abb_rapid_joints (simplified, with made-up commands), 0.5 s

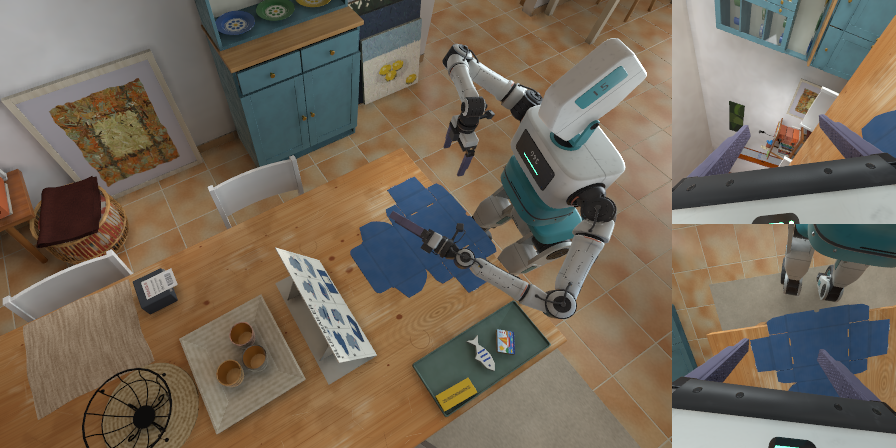R joints 113 44 -87 121 -66 97 -100, 340 -153 253, 0 0 -100, 0 100 0, 128. L joints 57 47 -68 99 -3 2 9, 629 49 255, 65 -76 2, -34 -32 -89, 128. Torso joints 306. Base. Camera 976 694 1429, -10 -49 -86, -97 22 -1
T_ROB_R: MoveAbsJ [113.0,43.9,-86.7,121.3,-65.6,97.4,-100.5], v10, fine, tool0;
T_ROB_R: g_MoveTo 128.0;
T_ROB_L: MoveAbsJ [57.1,46.6,-67.6,98.8,-3.5,1.6,9.0], v10, fine, tool0;
T_ROB_L: g_MoveTo 128.0;
Set_torso [306.2];
Set_base [0.0,0.0,0.0];

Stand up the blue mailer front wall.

T_ROB_R: MoveAbsJ [112.9,43.9,-86.8,121.4,-65.8,97.3,-100.5], v10, fine, tool0;
T_ROB_L: MoveAbsJ [50.5,45.6,-63.7,106.5,5.4,-20.5,55.1], v150, fine, tool0;
Set_torso [307.2];
Set_base [-0.1,0.0,0.0];
